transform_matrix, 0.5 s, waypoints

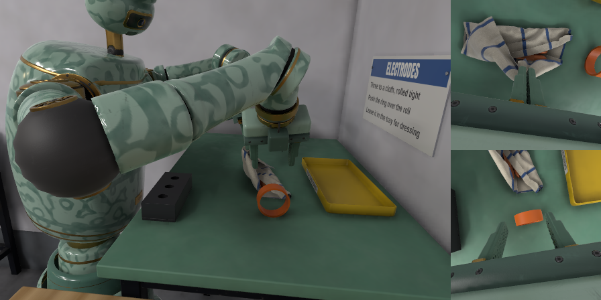R 510 -194 993, 7 53 -85, 99 4 11, 60. L 466 -7 969, 26 1 -97, 4 -100 0, 2. Base. Camera 446 -752 1184, -5 95 -30, 100 6 3
right matrix: -0.090 0.993 0.071 0.510 0.848 0.039 0.529 -0.194 0.523 0.108 -0.846 0.993; gripper: 0.060
left matrix: 0.964 0.039 0.262 0.466 0.038 -0.999 0.007 -0.007 0.262 0.003 -0.965 0.969; gripper: 0.002
base: 0.000 0.000 0.000

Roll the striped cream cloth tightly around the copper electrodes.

right matrix: -0.090 0.993 0.070 0.510 0.848 0.040 0.528 -0.194 0.522 0.107 -0.846 0.993
left matrix: 0.996 0.040 0.081 0.397 0.040 -0.999 -0.001 -0.015 0.081 0.004 -0.997 0.929
